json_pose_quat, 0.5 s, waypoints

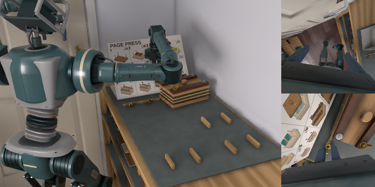R 397 -402 149, 0 1 -100, -27 -96 -1, 16. L 389 150 310, 0 0 -100, 0 -100 0, 110. Base. Camera -982 -743 708, 86 27 -43, 28 -96 -4
{"right": {"position": [0.397, -0.402, 0.149], "rotation": [0.003, -0.991, 0.137, 0.000], "gripper": 0.016}, "left": {"position": [0.389, 0.150, 0.310], "rotation": [0.000, 1.000, 0.000, 0.001], "gripper": 0.110}, "base": [0.000, 0.000, 0.000]}

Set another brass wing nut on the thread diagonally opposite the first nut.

{"right": {"position": [0.474, -0.525, 0.154], "rotation": [0.002, -0.933, 0.360, -0.003], "gripper": 0.012}}
